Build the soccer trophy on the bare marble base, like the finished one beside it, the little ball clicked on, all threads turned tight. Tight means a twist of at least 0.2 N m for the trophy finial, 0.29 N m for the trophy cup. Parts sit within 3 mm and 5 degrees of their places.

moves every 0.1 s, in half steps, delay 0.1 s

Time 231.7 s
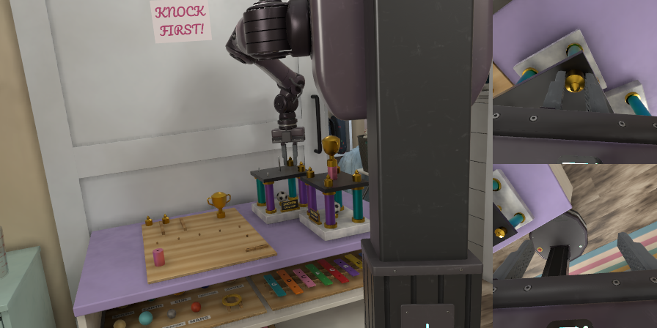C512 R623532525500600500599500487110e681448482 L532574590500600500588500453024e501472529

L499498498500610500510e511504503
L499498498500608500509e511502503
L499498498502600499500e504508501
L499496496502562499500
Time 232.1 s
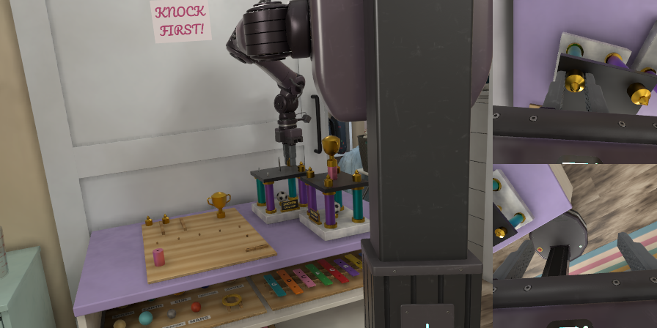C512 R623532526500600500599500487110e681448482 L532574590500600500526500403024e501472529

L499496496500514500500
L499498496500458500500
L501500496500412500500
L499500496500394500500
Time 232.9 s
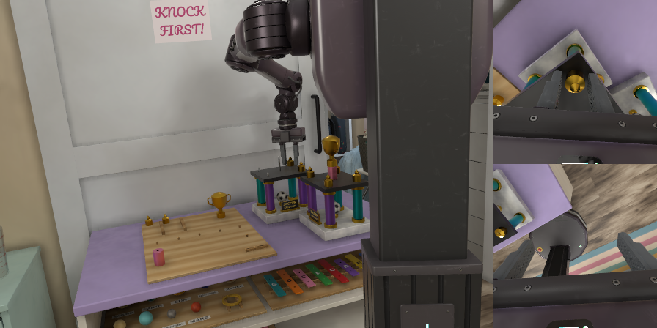C512 R623532526500600500599500487110e681447482 L532574590500600500598500479033e499479528

L499498496500392500500e511508503
L499498496500392500500
L501498496500392500500e511504501
L499500496500392500500e510498499
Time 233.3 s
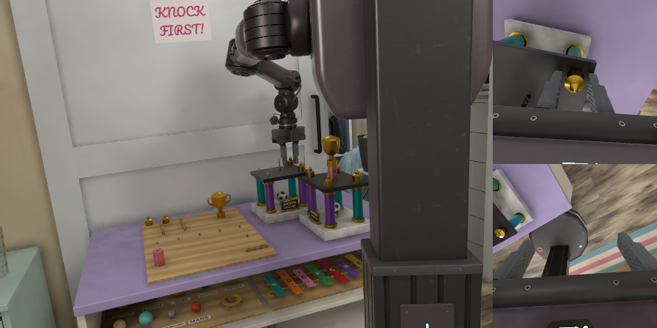C512 R623532526500600500599500487110e681447482 L532574590500600500581500558033e499481528

L499498498500392500500e513500503
L499498496500392500500
L499498496500392500500e511502503
L499498496500392500500e514492505
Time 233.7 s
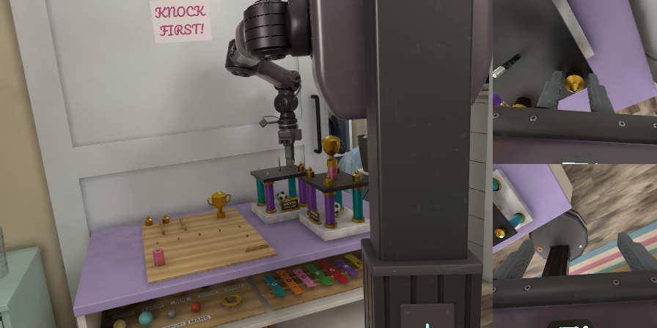C512 R623532526500600500599500487110e681448482 L532574590500600500511500599033e499480528

L501496496500392500500
L498498494500392500500e509508504
L497500497500392500500e511500501
L499498498500392500500
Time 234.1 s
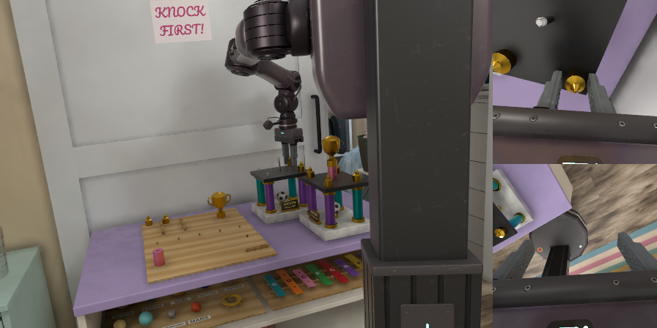C512 R623532526500600500599500487110e681448482 L532574590500600500434500575033e499480528

L501498496500392500480e510506499
L499498496500390500500e511498501
L499498496500400500500
L499498496500438500500
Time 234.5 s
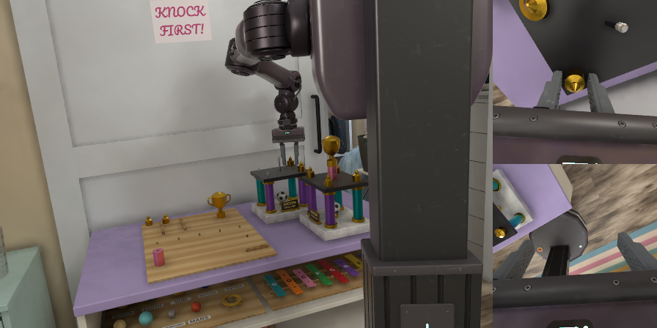C512 R623532526500600500599500487110e681448482 L532574590500600500400500504033e499481528

hold
hold
L499498496500500500500
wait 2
L499498496500546500500e513488503
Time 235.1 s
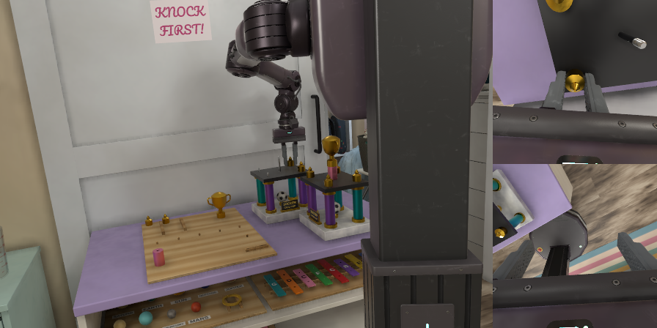C512 R623532526500600500599500487110e681448482 L532574590500600500400500495024e499482528

L499498496500594500500
L499498496500608500500
L499498496500608500500
L499498496500608500500
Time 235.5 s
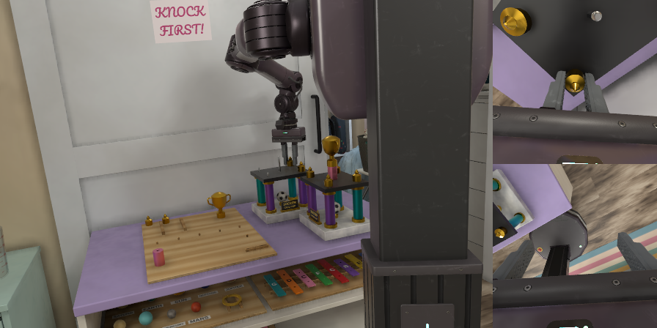C512 R623532526500600500599500487110e681448482 L532574590500600500425500566024e499477528

L499498496500608500500e518476505
L497498497500608500500
L497498497500608500500
L497498497500608500500e511500501
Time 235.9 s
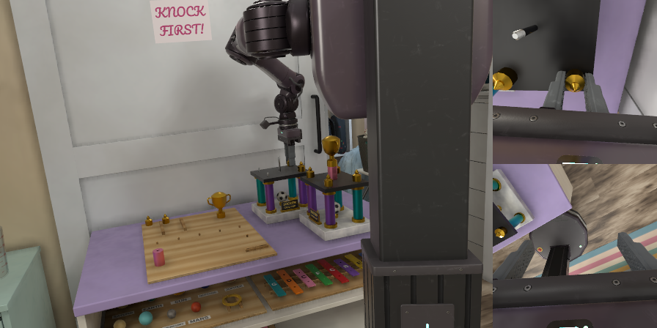C512 R623532525500600500599500487110e681447482 L532574590500600500498500600024e501472529

L497498497500606500500e507510502
L497498497500608500500
L497498497500608500500e511504501
L497498497501608502500e509512502
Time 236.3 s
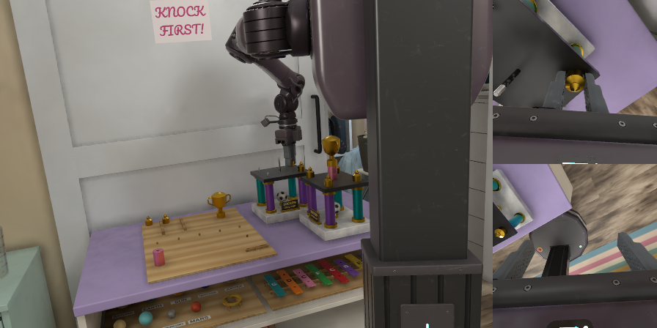C512 R623532526500600500599500487110e681448482 L532574590500600500573500569024e501472529

L497498497501608502500e511508501
L497498497500608500500
L499498496500608500500e511502503
L499498496500610500500e509510502
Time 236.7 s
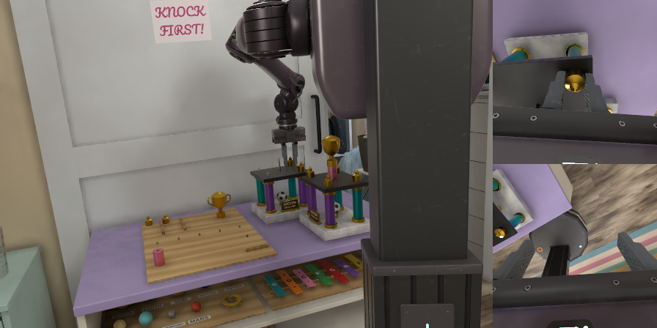C512 R623532525500600500599500487110e681448482 L532574590500600500600500493024e501471529

L499498498500610500500e511508503
L499498496500608500500e511504503
L499498496500608500510e509506504
L499498496500608500500e509506504
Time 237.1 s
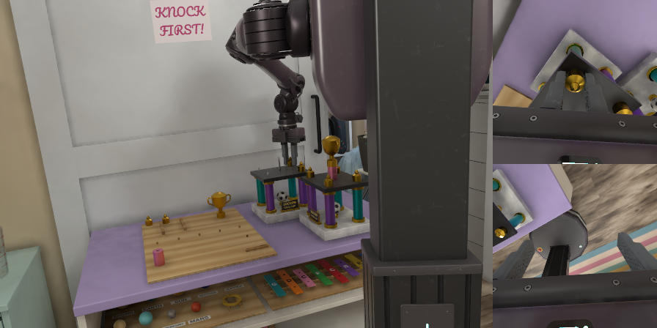C512 R623532526500600500599500487110e681448482 L532574590500600500561500421024e501472529

L499498496500600500500e511504503
L499498496502562499500
L499498496502514499500
L499498498500458500500e505526503
